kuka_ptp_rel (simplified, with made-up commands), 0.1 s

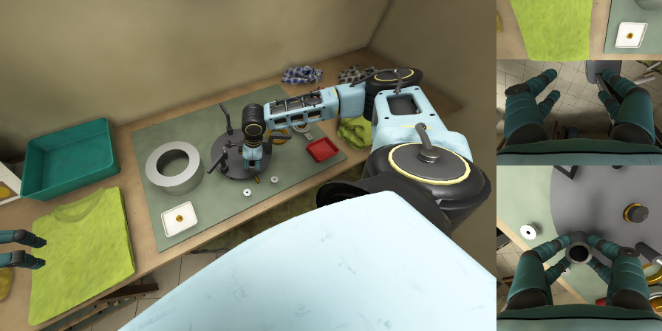R joints 69 63 -96 115 70 -72 92, 395 -248 88, 0 0 -100, 80 -60 0, 21, tips 19 -19 130, 19 19 130, -19 19 130, -19 -20 130. L joints 98 84 -84 132 -79 98 -48, 346 294 313, 0 -3 -100, -11 -99 3, 62, tips 19 39 131, 19 -39 131, -19 -39 131, -19 39 131. Torso joints 780. Base. Head -34 59. Camera 109 -37 665, 43 -29 -86, -56 -83 0

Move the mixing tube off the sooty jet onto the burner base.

R: GRIP(40.0)
R: SET_thumb({thumb_x 0.0, thumb_y -2.2, thumb_z 0.9})
R: SET_index({index_x 0.0, index_y 1.3, index_z 0.0})
R: SET_middle({middle_x 0.0, middle_y 1.3, middle_z 0.0})
R: SET_ring({ring_x 0.0, ring_y -2.1, ring_z 0.0})
L: GRIP(62.1)
